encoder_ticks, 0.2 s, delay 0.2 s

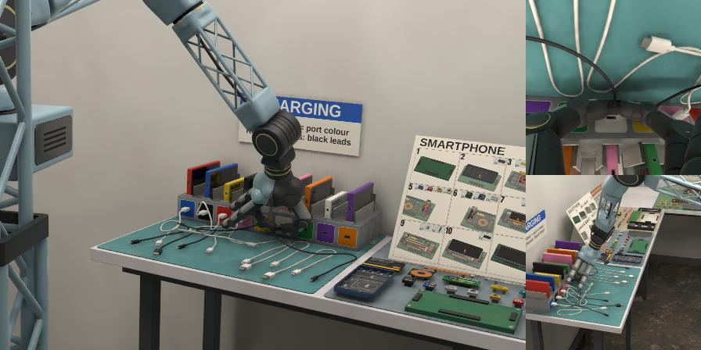R joints 10 68 -37 97 -74 -42 -13, 734 -409 27, 47 -2 -88, 20 98 8, 10, tips 0 -17 158, 30 123 158, 0 16 160, -30 126 155. Torso joints 644. Camera -938 -542 495, 97 10 -20, 12 -99 5
2162,2820,1630,3147,1208,1570,1898,10,0,-17,158,30,123,158,0,16,160,-30,126,155,644

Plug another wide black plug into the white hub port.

2166,2822,1632,3141,1207,1567,1901,0,0,-8,153,30,126,155,0,0,152,-30,126,155,644
